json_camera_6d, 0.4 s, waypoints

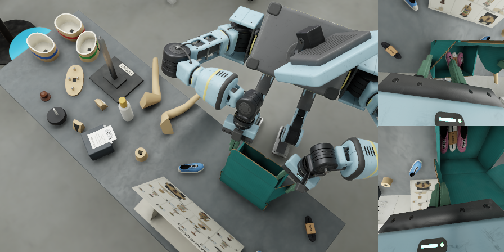R 157 78 1321, -17 72 67, 90 40 -20, 2. L 322 197 1264, -37 49 79, -68 -72 13, 43. Base. Camera 1456, -2 -42 -91
{"right": {"position": [0.157, 0.078, 1.321], "rotation": [0.408, -0.566, 0.717, 0.896, 0.398, -0.196], "gripper": 0.002}, "left": {"position": [0.322, 0.197, 1.264], "rotation": [-0.636, 0.484, -0.601, -0.677, -0.724, 0.133], "gripper": 0.043}, "base": [0.000, 0.000, 0.000]}

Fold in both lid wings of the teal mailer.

{"right": {"position": [0.127, 0.092, 1.313], "rotation": [0.408, -0.590, 0.697, 0.900, 0.386, -0.200], "gripper": 0.000}, "left": {"position": [0.291, 0.216, 1.255], "rotation": [-0.810, 0.343, -0.476, -0.530, -0.774, 0.346], "gripper": 0.030}, "base": [0.000, 0.000, 0.000]}
